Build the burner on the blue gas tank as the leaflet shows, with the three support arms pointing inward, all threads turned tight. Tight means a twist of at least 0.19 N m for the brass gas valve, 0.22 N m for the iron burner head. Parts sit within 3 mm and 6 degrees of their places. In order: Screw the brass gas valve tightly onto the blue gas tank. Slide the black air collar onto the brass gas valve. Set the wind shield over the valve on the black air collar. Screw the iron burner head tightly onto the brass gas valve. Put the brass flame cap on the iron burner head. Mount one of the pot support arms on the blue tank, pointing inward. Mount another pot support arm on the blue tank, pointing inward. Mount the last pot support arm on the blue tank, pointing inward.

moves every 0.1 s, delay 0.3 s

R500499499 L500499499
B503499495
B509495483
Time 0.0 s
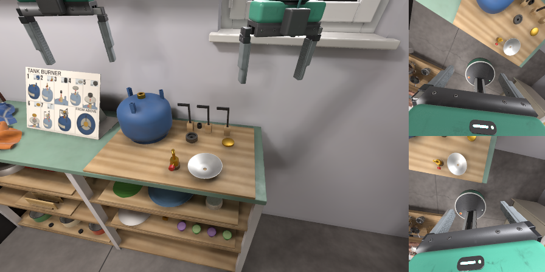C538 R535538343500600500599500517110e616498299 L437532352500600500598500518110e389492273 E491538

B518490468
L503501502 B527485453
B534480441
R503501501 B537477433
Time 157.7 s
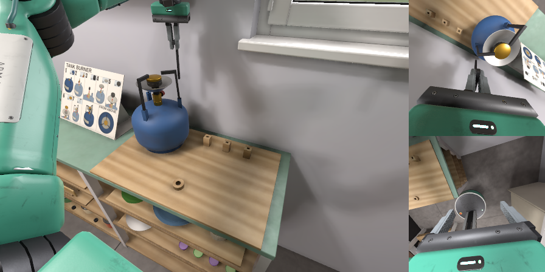C538 R599537298500600500588500453110e635498214 L473542428499599510400499506008e428511345 E529538

L474506510500481500500
L474510506500481500500
L475514499500480500500e485511502
L477516493500481499500
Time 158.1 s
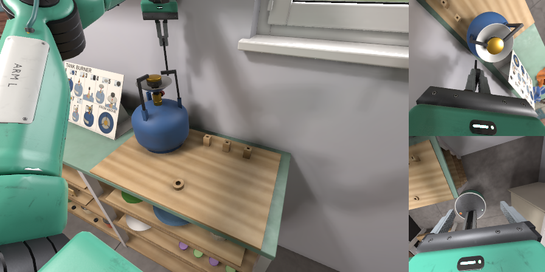C538 R599537298500600500588500453110e635498213 L463542436497600509403499477008e431513347 E529538

L481515489500483499500
L485512488500486499500
L492507491500492500500
hold
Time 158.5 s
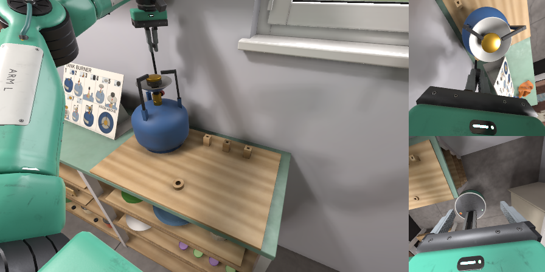C538 R599537298500600500588500453110e635498213 L452548436495600507413500450008e424517347 E529538

hold
hold
hold
hold
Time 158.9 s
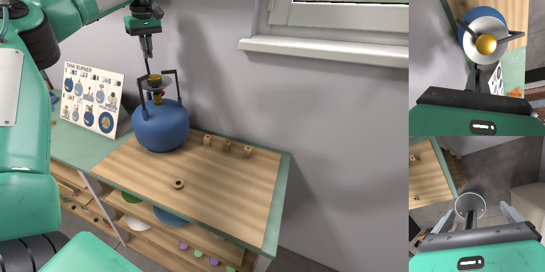C538 R599537298500600500588500453110e636498214 L448552434495600507421500439008e417518345 E529538

hold
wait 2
L496504495502500502500
L492509492503499503500
L491509492503499503500e484508497
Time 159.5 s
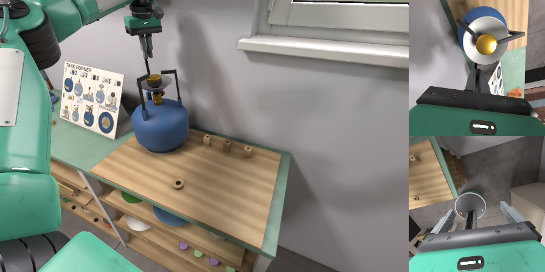C538 R599537298500600500588500453110e635498213 L448552434495600506421500439008e417518345 E529538

L494506495502500502500e490509500
L498505497
L501505498
L501505498
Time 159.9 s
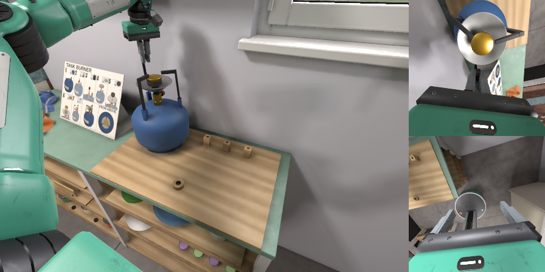C538 R599537298500600500588500453110e635498214 L445556432491599510421499438008e411519344 E529538

L500504498501500500500
L500504498
L500503498
hold
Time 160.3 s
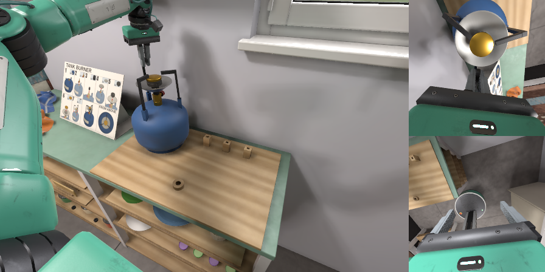C538 R599537298500600500588500453110e635498213 L445559431491599510421499438008e409521343 E529538

hold
hold
L500505498
L500512498
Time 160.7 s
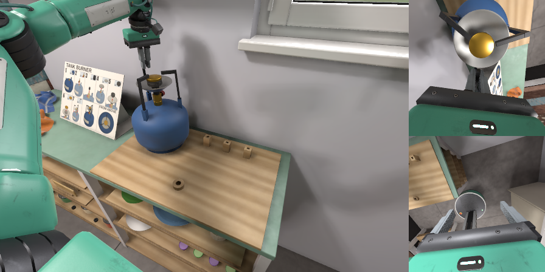C538 R599537298500600500588500453110e635498213 L445561431491599511421499438008e408522343 E529538

L500514499
L500510499
L500505498
hold
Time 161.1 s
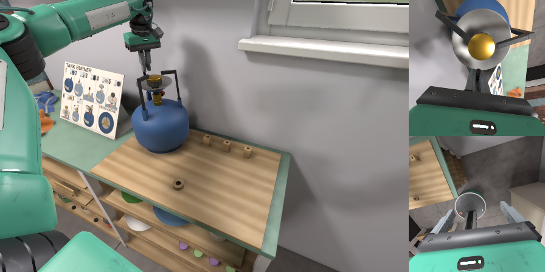C538 R599537298500600500588500453110e635498214 L445564431491599511421499438008e407523343 E529538

hold
hold
hold
hold
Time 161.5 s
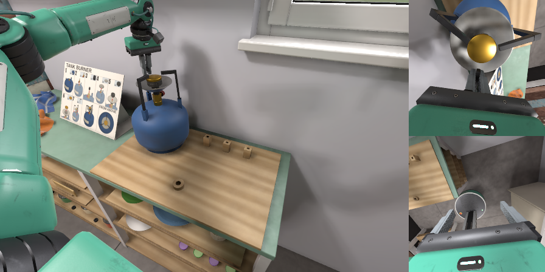C538 R599537298500600500588500453110e635498214 L445567431491599511421500438008e406524344 E529538

L500500498
L500502498
L500502499
L500502499
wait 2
L500501499499500500518
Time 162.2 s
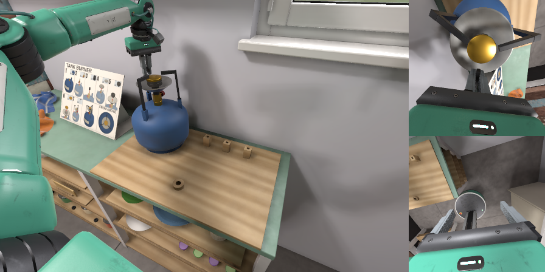C538 R599537298500600500588500453110e635498214 L445567432490599512421500438008e406524344 E529538

L499500499
hold
L500498498
hold
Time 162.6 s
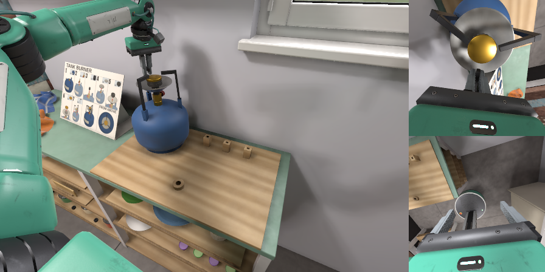C538 R599537298500600500588500453110e635498214 L445567432490599511421499438020e407524344 E529538

hold
hold
hold
L502485497
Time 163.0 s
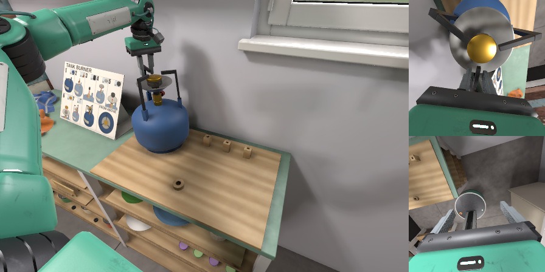C538 R599537298500600500588500453110e635498214 L445567431490599511421499438026e407524344 E529538

L502471494500500500507
L496465484499500499500
L488467472498500498508
L479475462498500497500
L472484456497500497508e462504477
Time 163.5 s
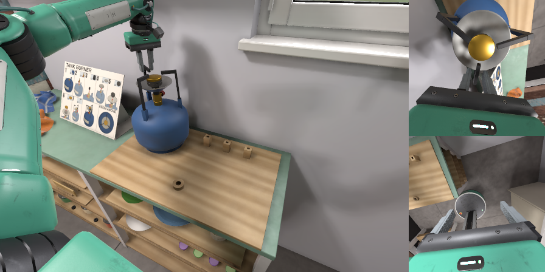C538 R599537298500600500588500453110e635498213 L445561431491599510421499438032e408522343 E529538

L468490453496500497500e459510475
L469492453496500497508e461516476
L469494453496500497500e464521478
L469495454496500498504e467524478
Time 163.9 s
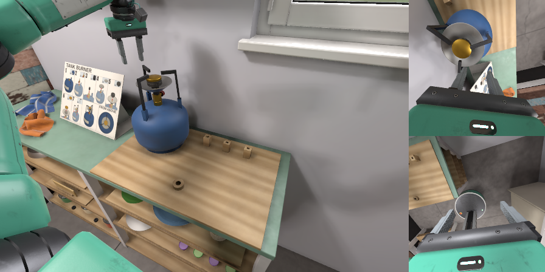C538 R599537298500600500588500453110e635498214 L437551416494600508421500438048e394522335 E529538

L474496462497500498500e475520482
L481497472497500499500e483509484
L490498483e492501491
L498498493499500500500e498498497
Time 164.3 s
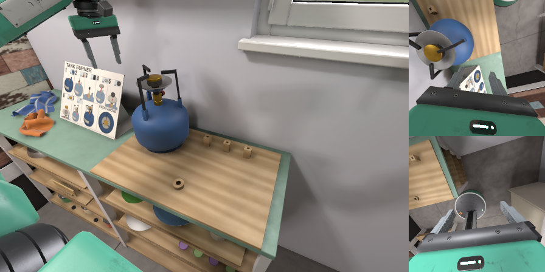C538 R599537298500600500588500453110e636498214 L424548397499600503421501439060e378531324 E529538

hold
hold
hold
L500499498
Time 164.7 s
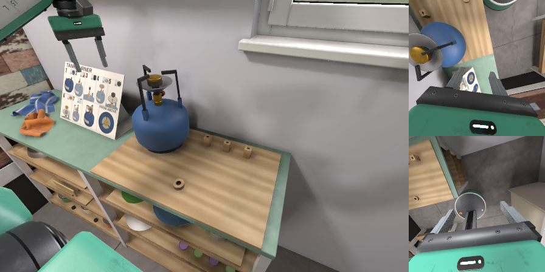C538 R599537299500600500588500453110e636498214 L419548389500600500421500439060e373534320 E529538

hold
hold
hold
hold
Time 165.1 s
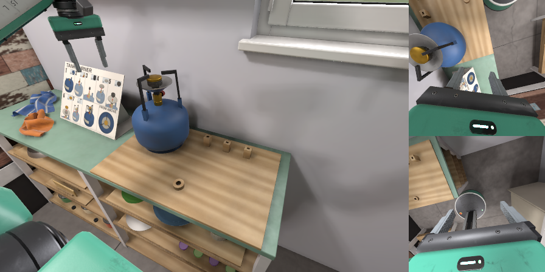C538 R599537299500600500588500453110e636498214 L419548389500600500421500439060e373534320 E529538

hold
hold
hold
hold
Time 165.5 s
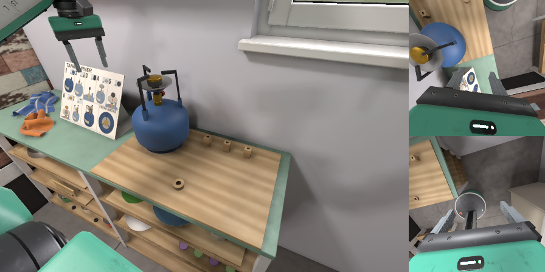C538 R599537299500600500588500453110e636498214 L419548389500600500421500439060e373534320 E529538

done
